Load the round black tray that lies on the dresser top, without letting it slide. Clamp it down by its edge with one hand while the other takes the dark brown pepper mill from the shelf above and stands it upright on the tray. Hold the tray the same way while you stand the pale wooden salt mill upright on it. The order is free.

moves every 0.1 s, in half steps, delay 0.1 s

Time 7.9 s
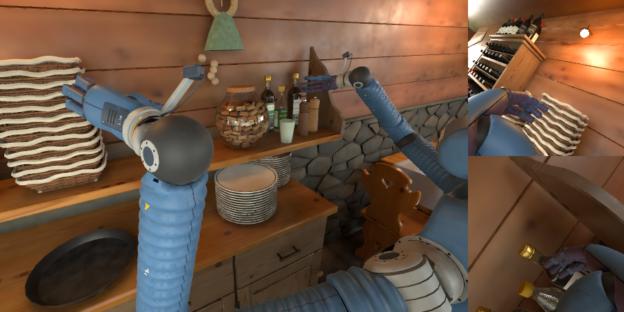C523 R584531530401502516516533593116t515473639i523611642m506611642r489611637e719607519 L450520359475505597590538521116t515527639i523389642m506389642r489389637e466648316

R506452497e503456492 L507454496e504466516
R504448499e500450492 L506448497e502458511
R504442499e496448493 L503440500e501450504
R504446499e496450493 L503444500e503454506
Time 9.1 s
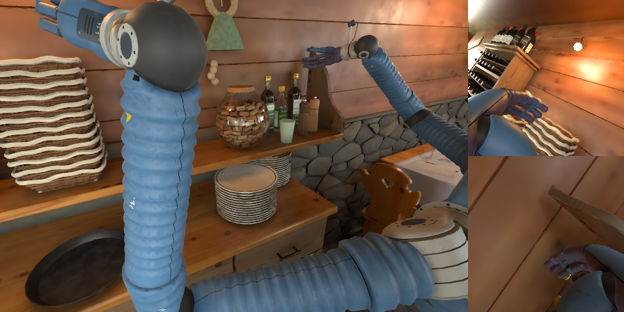C523 R584502529401501516516532593116t515473639i523611642m506611642r489611637e721578515 L450491359475504597590538522116t515527639i523389642m506389642r489389637e467620319

R503458500e497460497 L504456499e503466509
R503458500e497462497 L504458499e504468510
R504456499e497458497 L503454500e502464511
R504458499e497460497 L503454500e502464511
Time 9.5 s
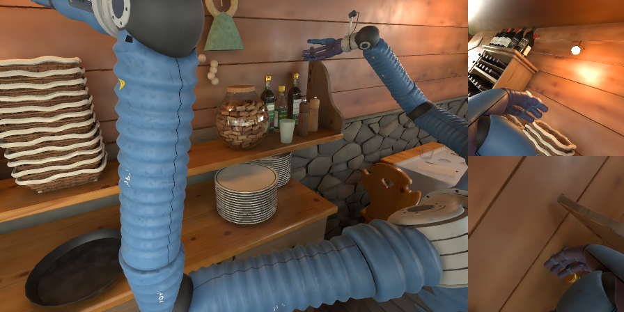C523 R584494529401501516516532593116t515473639i523611642m506611642r489611637e722570514 L450483359475504597590538522116t515527639i523389642m506389642r489389637e468612320

R504458502e496460498 L504456502e502464511
R504458502e496460498 L504456502e502464511
R503458500e496460498 L503456500e501464513
R504464499e494466500 L504462499e502470511
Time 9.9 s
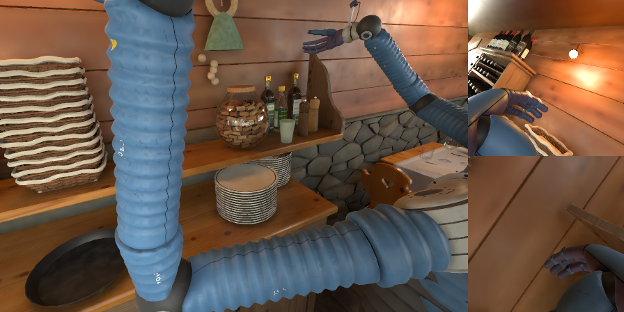C523 R584486530401501516516532593116t515473639i523611642m506611642r489611637e722561514 L450474359475504597590538522116t515527639i523389642m506389642r489389637e468603322

R504464499e496466501 L504462499e502470514
R504464499500500500500e499464501 L504464499e504472519
R504474499e499474501 L504474499e504480519
L504486502e502494514
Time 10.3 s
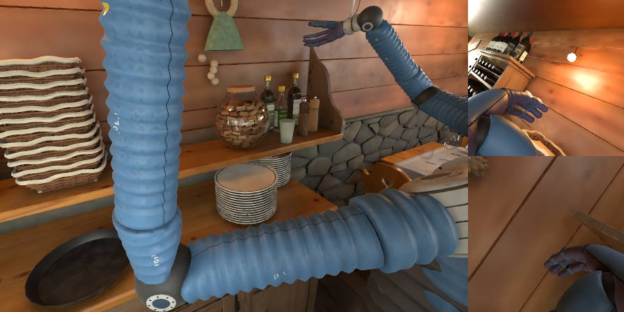C523 R584479530401502516516532593116t515473639i523611642m506611642r489611637e722553513 L450467359475504597590538522116t515527639i523389642m506389642r489389637e468596324

Le501502507
R504496502
L504492496
hold
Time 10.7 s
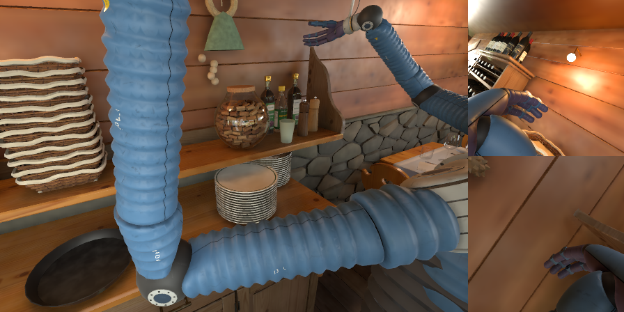C523 R584479530401502516516532593116t515473639i523611642m506611642r489611637e723551513 L450467360475504597590538521116t515527639i523389642m506389642r489389637e468595325

hold
R503514483506494497500 L501518501494498500500t500498501i500502500m500502500r500502500
R498536469513488493500 L497544508487496498500t500495502i500506500m500506500r500506500
R495558456519484491500 L492568512482494498500t500492502i500509500m500509500r500509500
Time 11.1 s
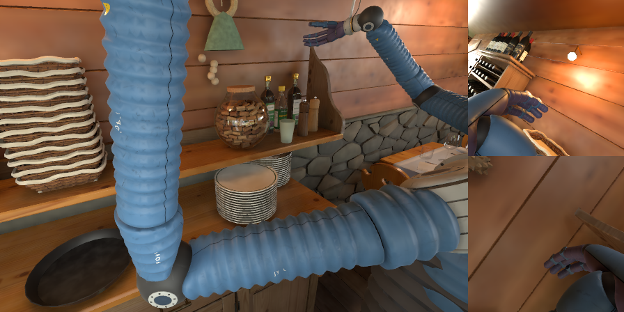C523 R584481528401503514514529595116t515473639i523611642m506611642r489612637e723552513 L449470360474507596590538521116t515526639i523390642m506390642r489390637e469596325

R492568445523480490500 L490582512479492501500t500490502i500510500m500510500r500510500
R490576436526476487500 L487594515476492501500t500490501i500510500m500510500r500510500
R491578435527476485500 L487598515473492500500t500493502i500510500m500511500r500510500
R490578433529474487500 L487598515472492499500t500490500i500511500m500511500r500511500
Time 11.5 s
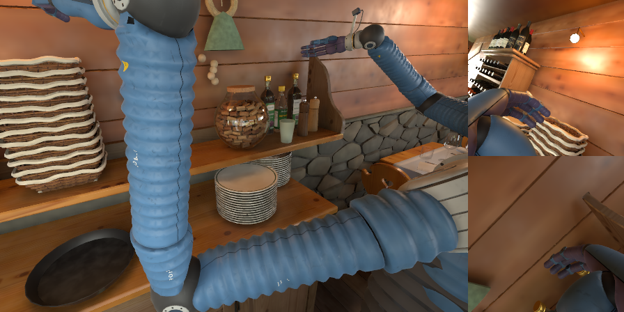C523 R581497516401510500502512599116t515473639i523611642m506611642r489612637e729560513 L446489363469521593589541520096t515514642i523403642m506403642r490402637e472608327

R490578433529474487500 L487598515473492498500t500491500i500511500m500511500r500511500
R488580434527474485500 L485598516475492499500t500494499i500511500m500511500r500511500
R490580436526476487500 L487600518475492499500t500495500i500511500m500511500r500511500
R490578436526476487500 L487600518475492499500t500494499i500511500m500511500r500511500
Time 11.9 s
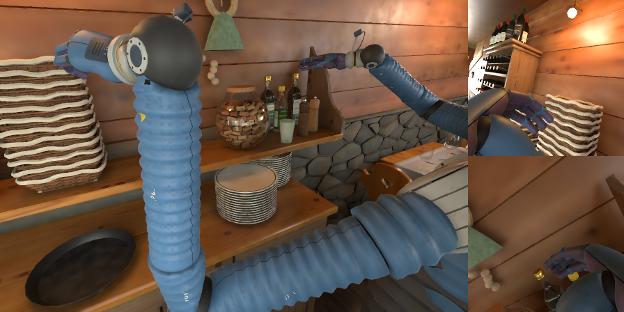C523 R578515501403522486484492598116t515473639i523611642m506611642r489612637e735568512 L442512366464538585588544517076t515508645i523417642m506417642r490416637e478623327

R488580434527476485500e514522498 L487598515475492499500t500491499i500511500m500511500r500511500
R487578433529474487500e511518498 L485600516473492500500t500493501i500511500m500511500r500511500
R488580432527474485500e507518499 L487602518472492499500t500492501i500511500m500511500r500511500
R488576434526476487500e503514500 L487598518475490499500t500491501i500505500m500505500r500505500
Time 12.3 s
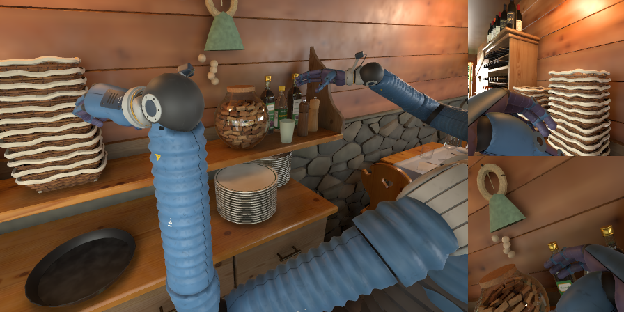C523 R575533487410535475466475591116t515473639i523611642m506611642r489612637e738573512 L438535369459553574587547514052t515498643i523431642m506431642r490431637e486639324

R487580433527476485500 L487600518475490499500t500489501i500505500m500505500r500505500
R487578433527474485500 L485600519475492499500t500489501
R488578432527474485500 L485600519475492499500t500489500
R487578433527476488500 L485602519475492499500t500493501i499505499m500503499e552552462
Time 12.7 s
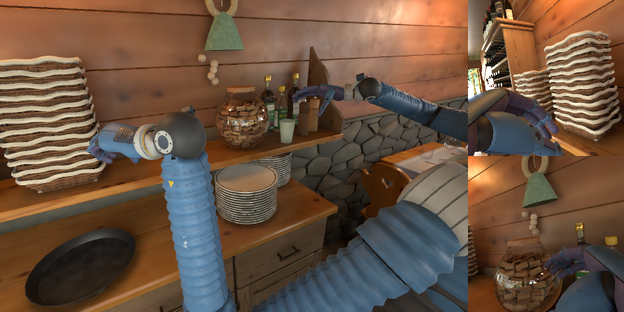C523 R572551472419549468447463576116t515473639i523611642m506611642r489612637e737575512 L434558372455566561587549511032t515485644i523438642m506438642r490437637e496651318

R486578432527476488500 L487600518475492499500t499500500i500501500m501500500e551546458
R487578430527476485500 L485600516475492499500t500499500i500499500m500499500e550542462
R487578430527476485500 L485602519475492499500m500499500e548538466
R487580430527476485500 L485604519475490499500e545534466
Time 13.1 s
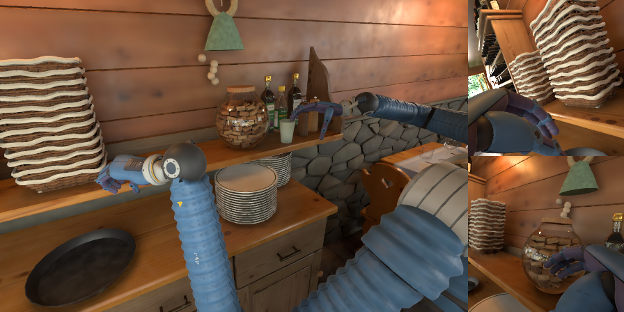C523 R569569458430563467432455558116t515473639i523611642m506611642r489612637e732576513 L430581376453576545587550507028t515481645i523439642m506438642r490437637e507661311

R484580430527476485500 L485602519476492501500t500499500e542530466
R484578430527474485500 L485602519476492501500e539526469
R486578429527474485500 L484602521475492499500
R487578430527476485500e432486506 L485602519475492499500
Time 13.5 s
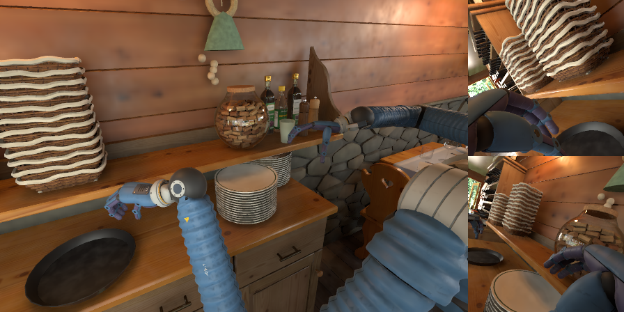C523 R566588443443576469419453534116t515473639i523611642m506611642r489612637e722575514 L426604379451583527586550503027t515480645i523438642m506438642r490437637e516668304

R487578430527476485500e425488504 L485602519476492501500
R488574432526478487500e425484504 L487596518476492501500
R490568439523480490500 L488586517479492501500
R492554450519484491500 L490568512483494499500
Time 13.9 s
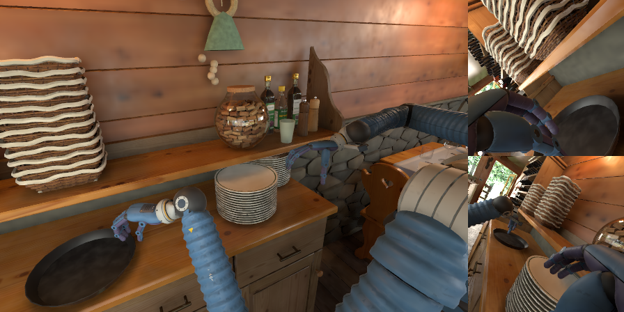C523 R563605430455586477411457511116t515473639i523611642m506611642r489612637e708572515 L422626382450586509587550499027t515480645i523438642m506438642r490437637e522671299

R494536464513488493500 L494546508489496500500
R499518479507492496500 L498522504493498501500
Le500496494
hold
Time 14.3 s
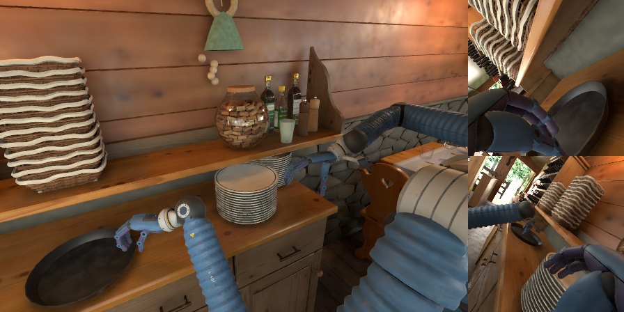C523 R562613423461590481408460501116t515473639i523611642m506611642r489612637e698571515 L420635383450587501587550498027t515480645i523438642m506438642r490437637e524672299

hold
hold
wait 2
R504494499 L504492499
L504490499
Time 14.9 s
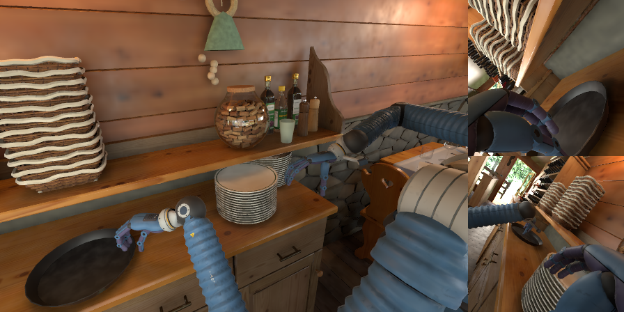C523 R562613423461590481408460501116t515473639i523611642m506611642r489612637e698571515 L420635383450587501587550498027t515480645i523438642m506438642r490437637e524672298

R504494499
hold
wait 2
Rt513509503i500506498m500502500
Rt546536503i501520493m500516499r499507499
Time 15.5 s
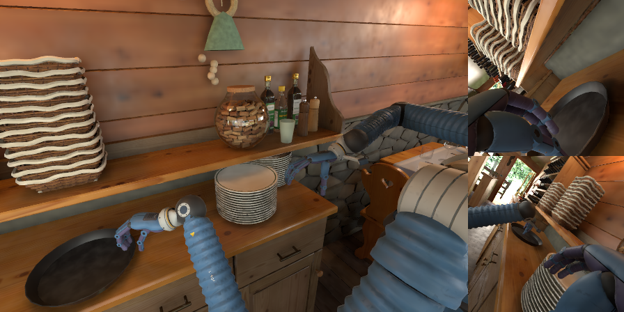C523 R562612423461590481408460501116t515473639i523611642m506611642r489612637e698571515 L420634383450587501587550498027t515480645i523438642m506438642r490437637e523672298

Rt570575486i503538480m499533495r497521495
Rt557604460i503538476m498546486r495534489
Rt506610445i502522483m498542478r494539480
Rt478574459i501511490r496524485
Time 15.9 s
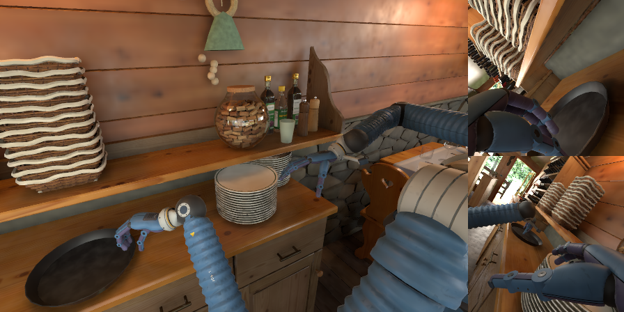C523 R562612423461590481408460501088t588543626i526647624m505645637r487633633e698571515 L420634383450587501587550498027t515480645i523438642m506438642r490437637e524672298

Ri501507493m500512489r498512489
Rt485510496r499507493
Rt492505498m500502498
Rt491504499r499503497 L497510500
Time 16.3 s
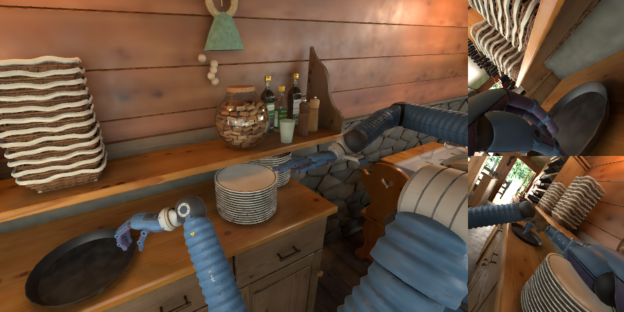C523 R562612423461590481408460501034t567617585i527660612m504672618r482660615e698571515 L420634383450587501587550498027t515480645i523438642m506438642r490437637e524672298

Rt493503499i500501498 L489526502500498500500
Rt501500500i500500499 L481536504
L481536504500498500500
L486532502
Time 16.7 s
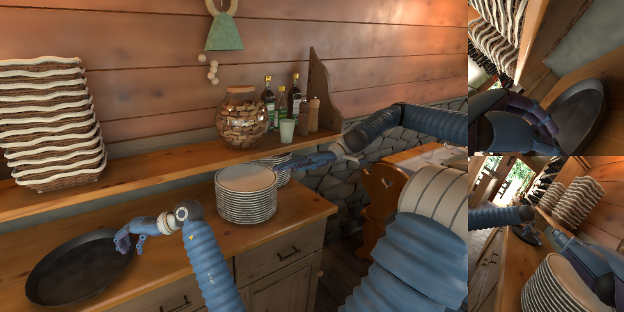C523 R562612423461590481408460501030t558621584i527661611m504672618r482663612e698571515 L418639384450587500587550498027t515480645i523438642m506438642r490437637e525673299

L489526500e506504497
L490522498e504502496
L490520498e504502499
L494512500e504502502
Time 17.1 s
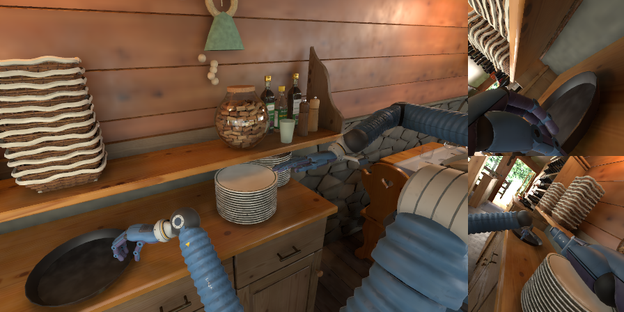C523 R562612423461590481408460501031t562620584i527661611m504672618r482663612e698571515 L414646384450587500587550499027t515480645i523438642m506438642r490437637e527674299

L500502500e501500501
Le500500503
Lt500499500i500501500r500501500
Lt500496500i500504500m500504500r500505500
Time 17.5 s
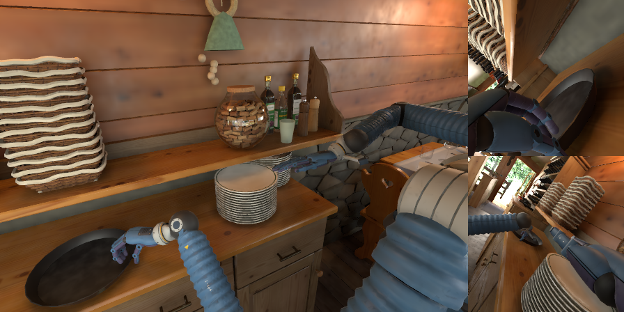C523 R562612423461590481408460501031t562620584i527661611m504672618r482663612e698571515 L413649384450587500587550499027t515480645i523438642m506438642r490437637e527674299

Lt500495500i500505500
Lt500495500i500505500m500504500r500505500
Lt500501500i500505500m500504500r500505500
Lt500501500i500505500m500504500r500505500
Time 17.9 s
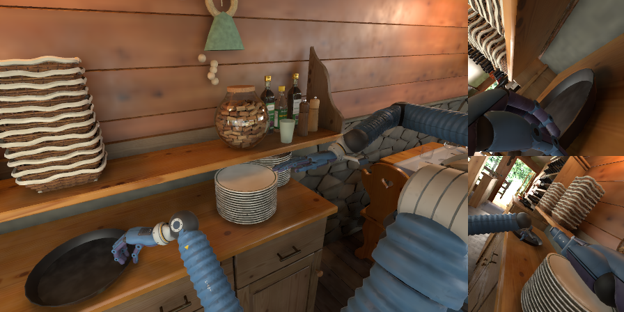C523 R562612423461590481408460501031t562620584i527661611m504672618r482663612e698571515 L413649384450587500587550499018t515476645i523443642m506442642r490443637e527674299

Li500505500m500504500r500505500
Li500505500m500505500r500500499
Li500505500r500500499
Li500505500m500505500
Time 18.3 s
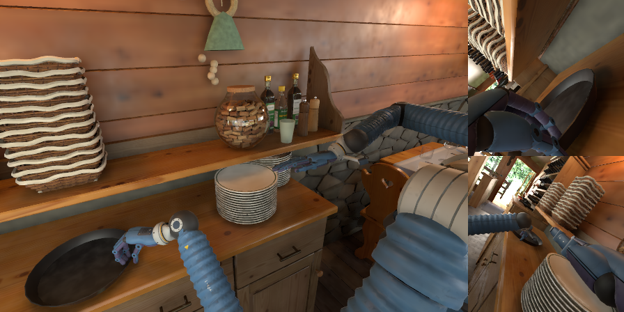C523 R562612423461590481408460501031t562620584i527661611m504672618r482663612e698571515 L413648384450587500587550499013t515477645i523449642m506448642r490445638e527674299

Li500501500m500502500
Lt500494500i499503498m500501499
Lt501486500i498507496m500502498r500501500
Lt501479499i498510495m500504497r500502499
Lt501482499m500505497
L517496501t501482499i498511496m499507498r500503499
L532494503
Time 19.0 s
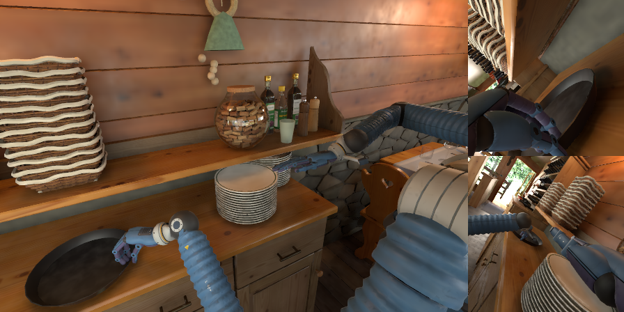C523 R562612423461590481408460501031t562620584i527661611m504672618r482663612e698571515 L413649384450587500587550499007t515473645i523451642m506450641r490446637e527674299

L541494503i497512495
L544496503m500506497e516510496
L545494502e516508496
L545494502e516510499
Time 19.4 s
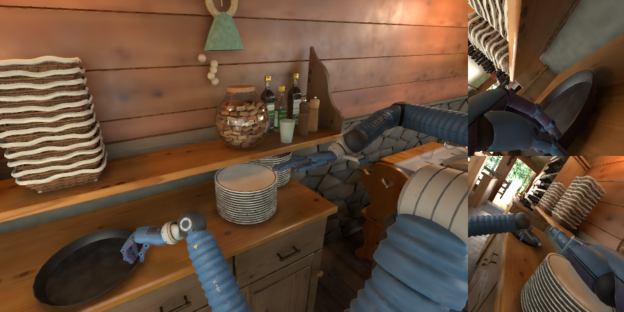C523 R562612423461590481408460501031t562620584i527661611m504672618r482663612e698571515 L420648385450586500586550499006t515472645i523452643m506450642r489446637e531676298

L544494503e517510501
L544496503e517510501
L544496503e517508501
L544496503e517508501
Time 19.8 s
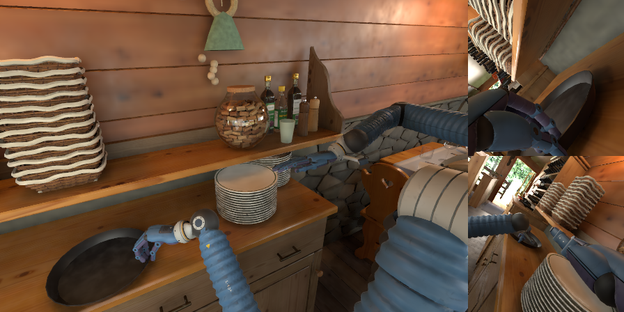C523 R562612423461590481408460501031t562620584i527661611m504672618r482663612e698571515 L429648386450586500586550499006t515472645i523452643m506450642r489447637e535679297

L538494503e513508502
L532494503e511506503
L521496502e506504503
Le501500504
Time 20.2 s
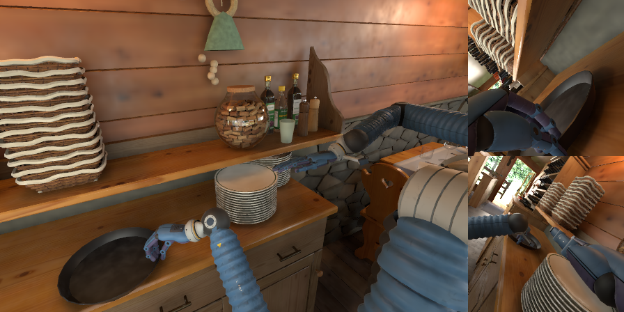C523 R562612423461590481408460501031t562620584i527661611m504672618r482663612e698571515 L437648386450586500586550499006t515472645i523452643m506450642r489447637e538680296

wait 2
Lt501486499i498509496m500505498
Lt500494500i499504498m500502499r500501500
Lt500501500i500499500m500499500r500499500
hold
Li500499500m500499500
Lt500500501i500499500m500499500r500498500
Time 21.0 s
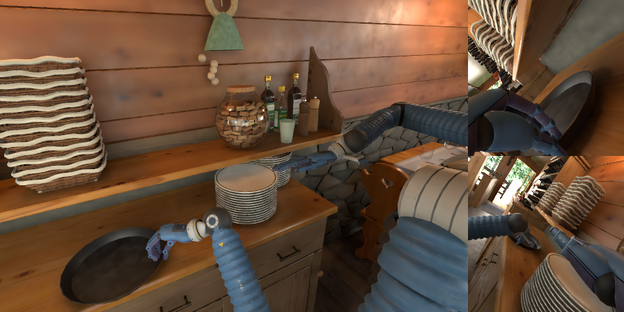C523 R562612423461590481408460501031t562620584i527661611m504672618r482663612e698571515 L438648387450587500587550499010t515475645i523450643m506449642r489446637e539680297

Lt500501500i500498500m500498500r500497500
Lt500506500i500493500m500493500r500494500
Lt500507499i500491499m500492500
Lt500505500
L504494499i500496500m500496500r500498500
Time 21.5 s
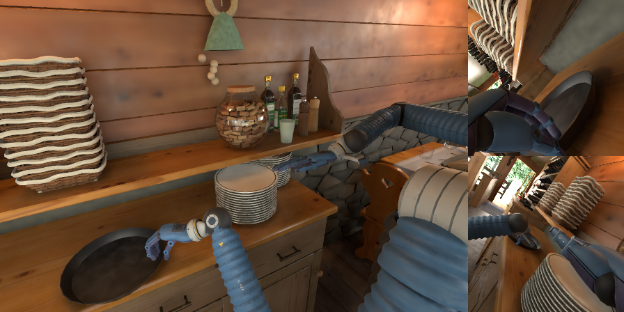C523 R562612423461590481408460501031t562620584i527661611m504672618r482663612e698571515 L438648387450587500587550499021t515480645i523444642m506443642r489440637e539680297

L507476499t500503500i500495500m500495500r500495500
L513454499r500496500
L518436502501502499500t500506499i500493500m500494500r500494500e470488514
L522430506501506499500t500508499i500492500m500492500r500493500e464484514
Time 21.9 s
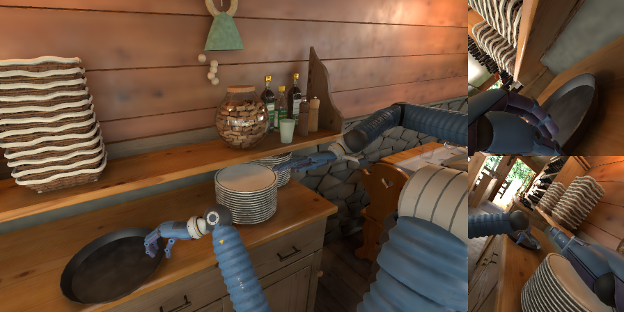C523 R562612423461590481408460501031t562620584i527661611m504672618r482663612e698571515 L439644387450587500587550499031t514483645i523437642m506437642r489436637e537680298

L528422518502514496500t500511499i500490500m500490500r500490500e454478518
L533414530502524493500t500511499i500489500m500489500r500489500e445474523
L538408538502532490500t501511498i500489500m500489500r500489500e439468529
L542404543503536489500t501511498i500489500m500489500r500489500e438466536
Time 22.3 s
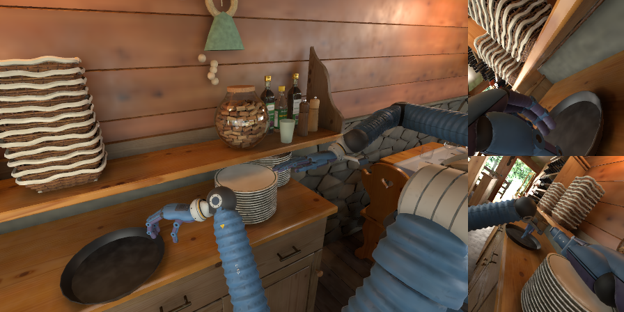C523 R562612423461590481408460501031t562620584i527661611m504672618r482663612e698571515 L444629391453588506588547491053t514494644i523426642m506426642r489425637e528675301

L545402546503538489500t500511498i500489500m500489500r500489500e435462544
L544404547503538489500e433460551
R496500496501500501500 L544404547503538489500t500504499e433456557
R485504490 L542402548505538487500t501500500e434452561
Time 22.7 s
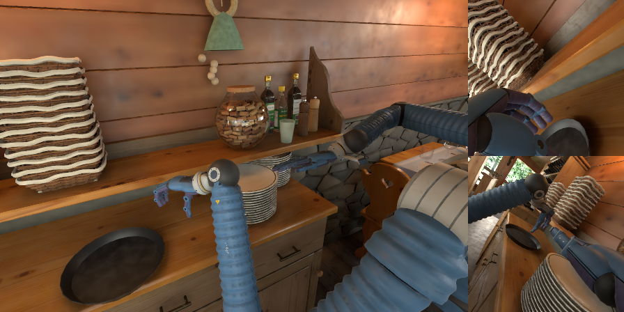C523 R562612423461590481408460501031t562620584i527661611m504672618r482663612e698571515 L453610401463591518585541468080t515507641i523413642m506413642r489412637e514667310

R472508485 L542402548505538487500t500498500
R467512482 L542404548505540487500
R461514479501500501500 L543404550506540489500e429424536
R456516476503500503500 L543402550506538489500e414394487
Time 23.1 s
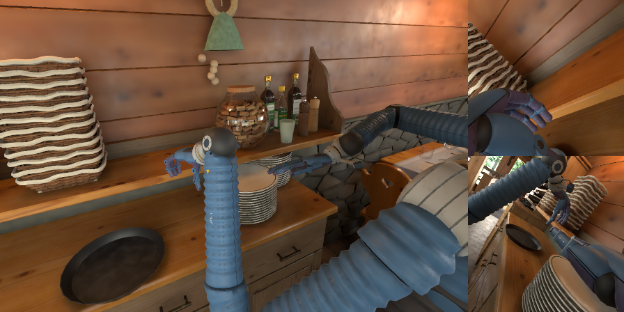C523 R557614421461590481408460501031t562620584i527661611m504672618r482663612e691574514 L462591412477593529577535446079t515506642i523412642m506412642r489411637e500656324

R450516473 L546404547505534487500e414376463
R449516471501498504500 L552408547505530485500e432392492
R449518474 L562412549506526483500e445402505
R450520476 L569418553508520482500e457420527
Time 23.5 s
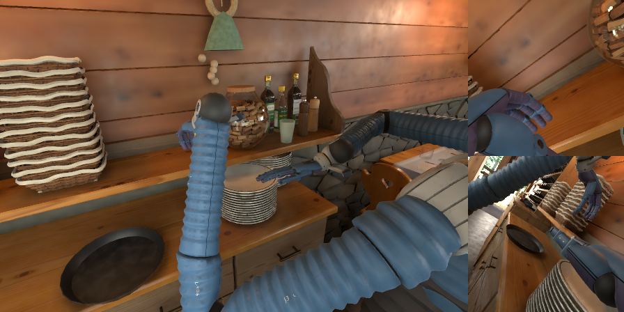C523 R546618416459590482409459500031t562620584i527661611m504672617r482663612e678579512 L472572422493594534564531430079t515505642i523412642m506412642r489411637e483632321

R450520475501500501500 L575422551509514481500e466430537
R449518474503500503500 L580426548509508481500e470432539
R447520473 L586432546508502479500e473432536
R449522471 L590438544509498478500e479436542
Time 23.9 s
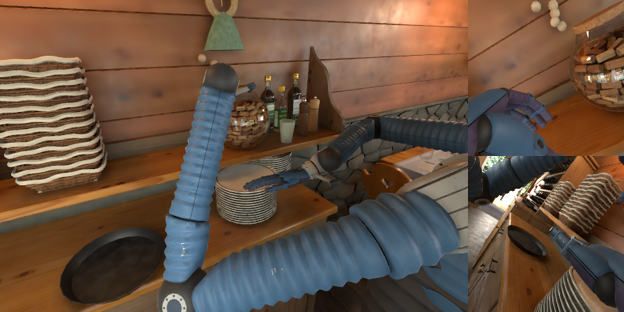C523 R534623411459589482409458499031t562620584i527661611m504672617r482663612e666584508 L487557433508592538560526424079t515505642i523412642m506412642r489411637e474613327

R449520474501500504500 L593440544509496478500e484444550
R448520477 L593444544506494478500e488446558
R448520477 L595444546506494478500e492446565
R447520475501498501500 L595446546506494480500e495448565
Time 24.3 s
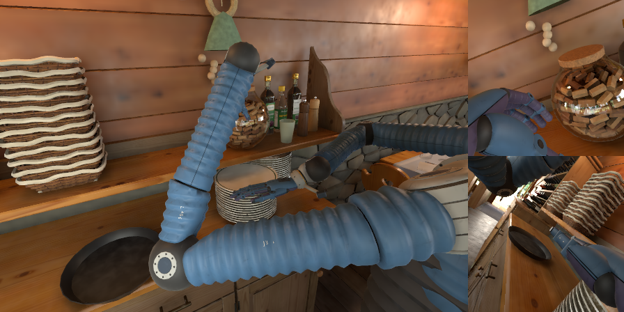C523 R522628405457589483410457498031t562620584i527661611m504672618r482663612e654590502 L506545442521588543565520427079t515505642i523412642m506412642r489411637e470599339

R449522474 L594454549506496483500e500450568
R449520474503500503500 L596458556506498489500e503444568
R450522476 L594468563e507448572
R447522475e453538461 L594476569503500503500e509446574
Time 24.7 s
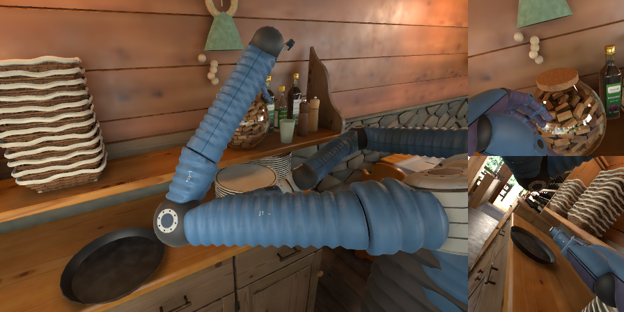C523 R511634400457589483410456497031t562620584i527661611m504672618r482663612e644593496 L526536454529584546570515430079t515505642i523412642m506412642r489411637e469586355

R448522477e461568455 L592488576501504510500e518458584
R448522477500500503500e468594448 L589496578502506517500
R448522477e465576448 L586504581501506521500
R447522475503500503500e459542453 L583510584499506525500
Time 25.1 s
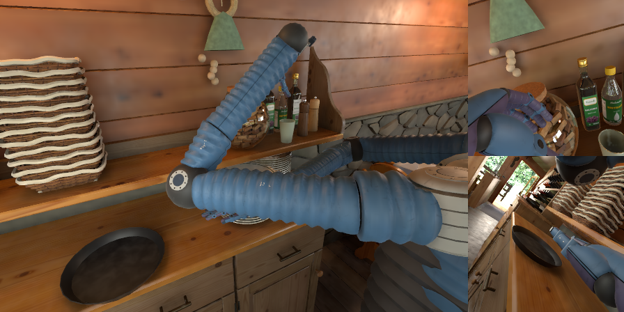C523 R499639395457589484410456497031t562620584i527661611m504672617r482663612e636605488 L544533469525585546567519428079t515505642i523412642m506412642r489411637e474575375

R447520475e455520457 L582512585499508528500
R447520475e459530453 L582514585500508530500
R447522475e467554444 L582514585500508530500
R449520474500500503500e465544445 L582514585499508528500
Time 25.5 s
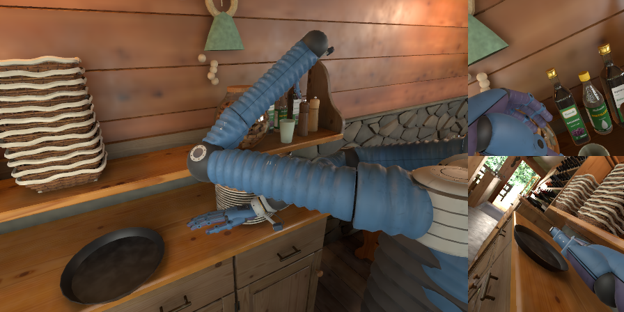C523 R487645391456589485411455496031t562620584i527661611m504672617r482663612e627612478 L560537487510589544558531425079t515505642i523412642m506411642r489411637e483569396

R453520476503498503500e465524453 L582516585499508528500
R456518479 L580516586499508528500
R461514482 L576514582500508527500
R467510485 L571512573501508524500e550480554
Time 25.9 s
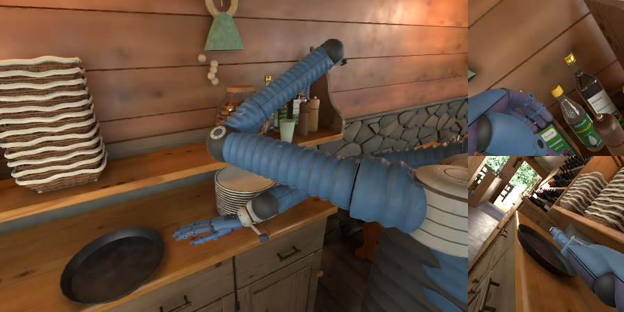C523 R476650386456589485411455495031t562620584i527661611m504672617r482663612e620618469 L575541506494590542546540421079t515505642i523412642m506411642r489411637e496562413

R474508486 L556510557501506518500e538482538
R481506491 L542504540499504514500
R489504491 L525502521501504507500
L510496507503502503500
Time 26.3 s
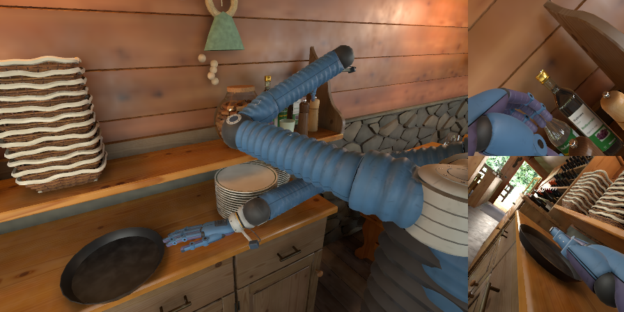C523 R470652383456588485411455495031t562620584i527661611m504672617r482663612e615618463 L586543519482589542537545419079t515505642i523412642m506411642r489411637e506557423

hold
hold
L504498499
hold
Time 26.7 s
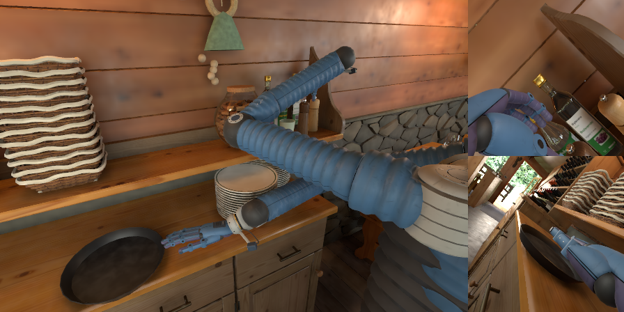C523 R469653383456588485411454495031t562620584i527661611m504672617r482663612e615619463 L587543520482588543535547419079t515505642i523412642m506411642r489411637e507557424

hold
L506498497
R504496499 L506498497
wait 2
R490508498
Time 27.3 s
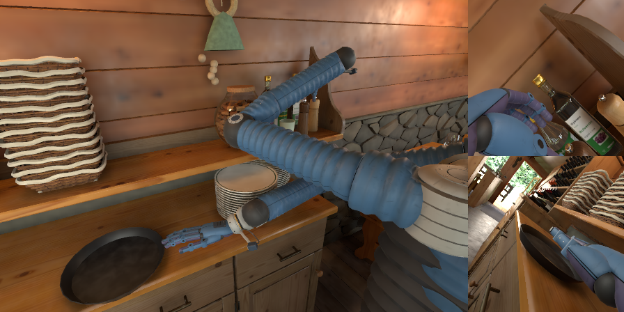C523 R469653383455588485411454495031t562620584i527661611m504672617r482663612e615619463 L587544520482588543535547419079t515505642i523412642m506411642r489411637e507557424

R476522498
R472528496
R475528496e490528466
R482526498
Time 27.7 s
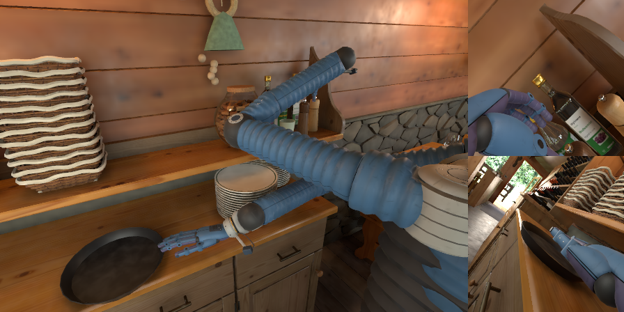C523 R465657383456588485411455495031t562620584i527661611m504672617r482663612e613619459 L587544520482588543535547419079t515505642i523412642m506411642r489411637e507557424

R487524498
R493522498
R497520497
R499510499
